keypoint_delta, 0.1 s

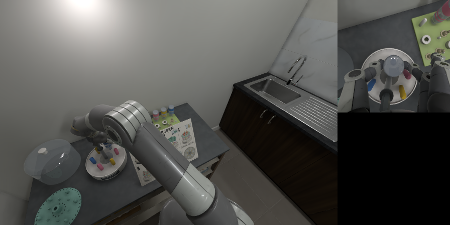R -410 747 499, -5 94 35, 99 0 13, 44, tips 0 -35 176, 30 103 173, 0 32 178, -30 103 173. Base. Camera 906, 0 70 71, 100 0 0

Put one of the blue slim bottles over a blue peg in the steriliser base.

R500508500515500502486500498t500509498i500500500m500485496r500505496 B500500500
